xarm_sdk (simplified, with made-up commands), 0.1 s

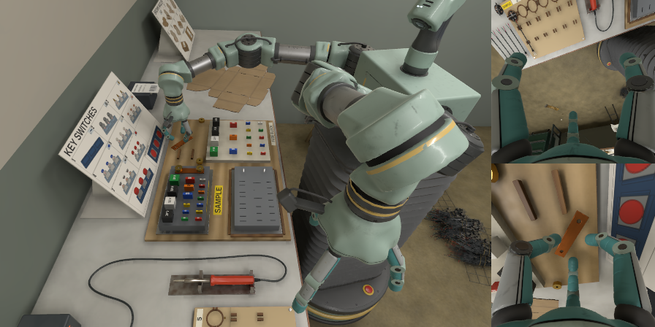R 654 -295 44, 0 0 -100, 62 -78 0, 43, tips 0 -30 147, 26 15 146, -26 15 146. L 430 438 353, 0 0 -100, 0 -100 0, 142, tips 0 82 147, 71 -41 147, -71 -41 147. Base. Camera 617 605 754, -17 -69 -70, -98 21 4
right.set_servo_cartesian([654.2, -294.7, 44.1, -179.8, -0.1, 38.6])
right.set_gripper_position(260)
right.move_thumb(0.0, -29.7, 146.7)
right.move_index(25.7, 14.9, 146.2)
right.move_middle(-25.7, 15.0, 146.2)
left.set_servo_cartesian([430.3, 438.0, 353.4, -180.0, 0.1, -0.1])
left.set_gripper_position(850)
left.move_thumb(0.0, 82.0, 146.6)
left.move_index(71.1, -41.0, 146.5)
left.move_middle(-71.1, -41.0, 146.5)
base.move(0.0, 0.0, 0.0)

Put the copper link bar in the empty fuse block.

right.set_servo_cartesian([654.2, -294.4, 41.5, -179.7, -0.1, 40.6])
right.set_gripper_position(262)
right.move_thumb(0.0, -30.1, 146.5)
right.move_index(26.0, 15.0, 146.3)
right.move_middle(-26.0, 15.0, 146.3)
left.set_servo_cartesian([430.3, 437.8, 353.5, -180.0, 0.1, -0.1])
base.move(0.0, 0.1, 0.0)
